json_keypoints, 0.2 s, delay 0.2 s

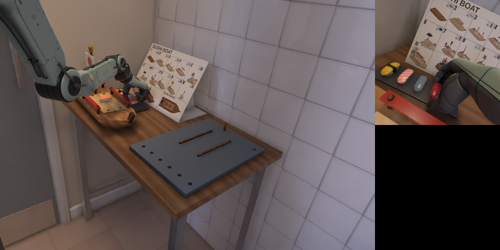R 473 534 870, -4 24 -97, 94 33 5, 55, tips 19 18 149, 31 89 150, 8 94 149, -13 48 79. Base. Camera 230 -644 1372, 38 80 -46, 92 -37 10
{"arm": {"points": [477.4, 504.3, 986.0, 437.8, 521.2, 867.9, 508.6, 546.0, 871.6], "thumb": [19.4, 17.7, 148.6], "index": [31.1, 89.4, 150.1], "middle": [8.2, 94.3, 149.5], "ring": [-13.3, 48.4, 79.4]}, "base": [0.0, 0.0, 0.000]}

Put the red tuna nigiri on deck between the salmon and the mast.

{"arm": {"points": [477.4, 504.3, 985.9, 445.4, 523.9, 868.2, 500.9, 543.3, 871.0], "thumb": [19.4, 23.4, 148.6], "index": [30.5, 88.7, 150.2], "middle": [8.2, 91.1, 149.5], "ring": [-13.3, 49.5, 73.6]}, "base": [0.1, 0.0, 0.000]}
